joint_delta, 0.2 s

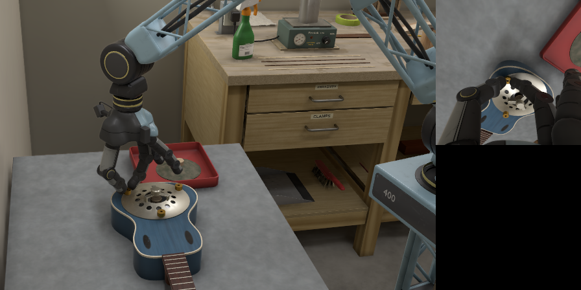R joints 9 38 -31 100 25 49 111, 646 -345 88, 1 1 -100, -95 -32 -1, 6, tips 0 -16 175, 30 115 165, 0 13 177, -30 116 164. Torso joints 507. Camera 1017 730 780, -42 -78 -46, -89 45 7

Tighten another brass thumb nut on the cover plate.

R499499500499499503501501t500499501i500499500m500501500r500500501
